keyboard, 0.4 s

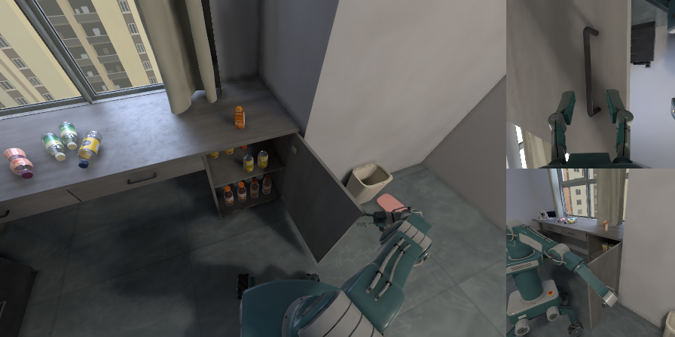R 487 865 415, -91 39 16, -17 1 -99, 35. Base. Head 0 50. Camera 1041, 0 77 64, 100 0 0

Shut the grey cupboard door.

> a2 f2 s1 j1
